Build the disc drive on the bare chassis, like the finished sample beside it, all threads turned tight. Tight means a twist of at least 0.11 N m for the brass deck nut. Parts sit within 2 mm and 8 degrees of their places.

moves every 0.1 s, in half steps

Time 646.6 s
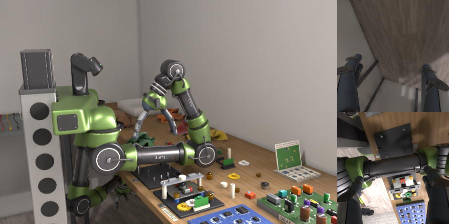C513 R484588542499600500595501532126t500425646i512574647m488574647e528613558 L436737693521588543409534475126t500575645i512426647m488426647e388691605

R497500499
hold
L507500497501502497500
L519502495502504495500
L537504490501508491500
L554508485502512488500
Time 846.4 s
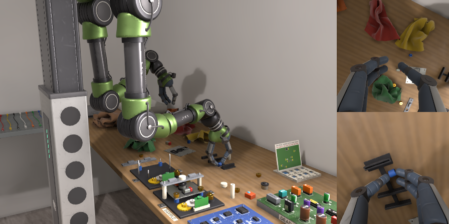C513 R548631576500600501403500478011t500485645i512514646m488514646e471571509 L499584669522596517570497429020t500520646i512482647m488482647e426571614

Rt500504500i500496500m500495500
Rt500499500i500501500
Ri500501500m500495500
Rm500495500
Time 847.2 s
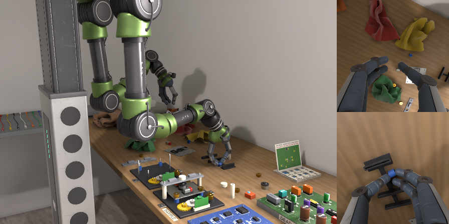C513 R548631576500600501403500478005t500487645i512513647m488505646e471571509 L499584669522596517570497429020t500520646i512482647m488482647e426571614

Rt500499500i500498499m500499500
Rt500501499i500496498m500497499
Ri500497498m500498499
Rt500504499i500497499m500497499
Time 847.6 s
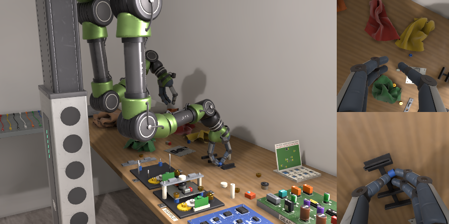C513 R548631576500600501403500478004t500487645i512512646m488503645e471572509 L499584669522596517570497429020t500520646i512482647m488482647e426571614

hold
R496498495i500496499
R490498491
R481500486
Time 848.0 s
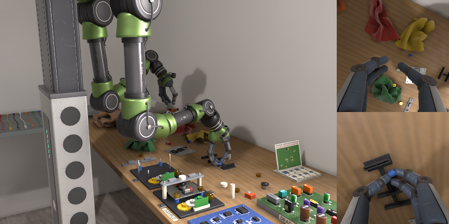C513 R548631575500600501403500478002t500488645i512513647m488501645e471571509 L499584670522596517570497429020t500520646i512482647m488482647e426571614

R475500480
R467500472
R461500466
R458500465
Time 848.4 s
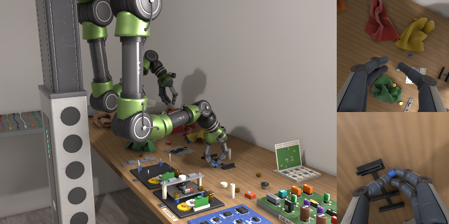C513 R543631572500600501403500478002t500488645i512513647m488501645e467571504 L499584669522596517570497429020t500520646i512482647m488482647e426571614

R461502466
R466502473
R474502478
R481500486t500501499i500498499
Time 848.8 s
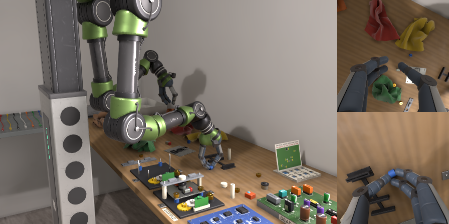C513 R537631567500600501403500478002t500488645i512513647m488501645e462570499 L499584669522596517570497429020t500520646i512482647m488482647e426571614

Rt500501500i500500501
Rt500498500i500502500m500502500
Rt500497500i500503500m500503500
Rt500496500i500504499m500505500
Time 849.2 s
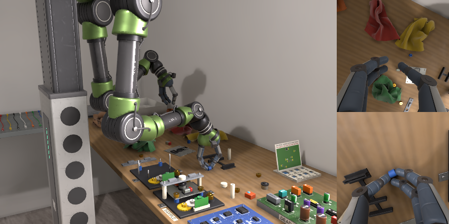C513 R536631566500600501403500478005t500486645i512515647m488503645e461570498 L499584669522596517570497429020t500520646i512482647m488482647e426571614

Rt500492500i500507500m500513501
Rt500495500i500504500m500515501
Rm500512501
Rt500499501m500507501
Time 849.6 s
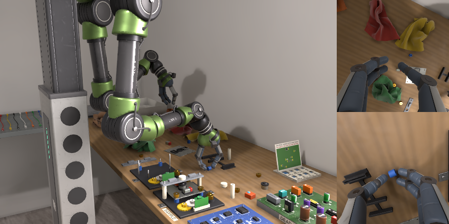C513 R536631566500600501403500478021t500480645i512520647m488516646e461570498 L499584669522596517570497429020t500520646i512482647m488482647e426571614

Rm500504501
R499494498
R499488498
R499480498
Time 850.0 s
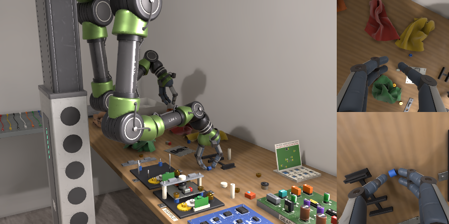C513 R536630566500600501403500478023t500479646i512520647m488520646e461570498 L499584669522596517570497429020t500520646i512482647m488482647e426571614

R497472499
R497470497500512500500
R498470494500530500500
R496476491498554501500
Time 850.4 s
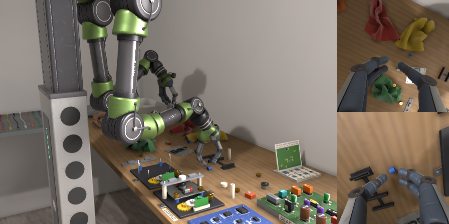C513 R536626566500600501401500484023t500479646i512520647m488520647e462570498 L499584669522596517570497429020t500520646i512482647m488482647e426571614

R495482487498576501500
R494490485500590500500
R496494484500594500500
R497496486500578500500
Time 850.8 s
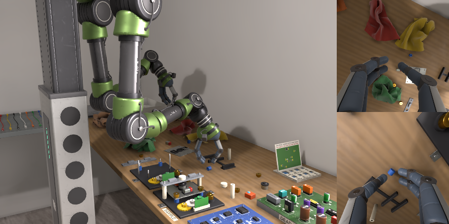C513 R535624563500600501404500529023t500479646i512520647m488520647e465571501 L499584669522596517570497429020t500520646i512482647m488482647e426571614

hold
R499498496500522500500
hold
hold
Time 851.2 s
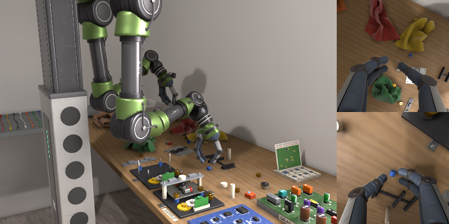C513 R535624563500600501413500549023t500479646i512520647m488520647e467571503 L499584669522596517570497429020t500520646i512482647m488482647e426571614

hold
hold
R497512499498506501500
R498522501498512501500
R498532501500512500500
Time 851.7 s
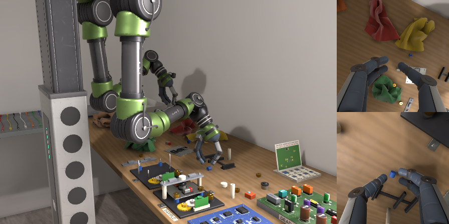C513 R535625563500600500414500551023t500479646i512520647m488520647e467571503 L499584669522596517570497429020t500520646i512482647m488482647e426571614

R498534501500508500500
R499532498
R499526498
R499518498
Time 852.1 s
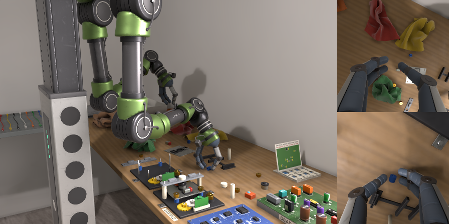C513 R535631563500600500416500554023t500479646i512520647m488520647e468571504 L499584669522596517570497429020t500520646i512482647m488482647e426571614

Rt500505500i500495500m500496500
Rt500506500m500495500
R498504501t500506500i500495500m500495500
Rt500506500i500495500m500495500
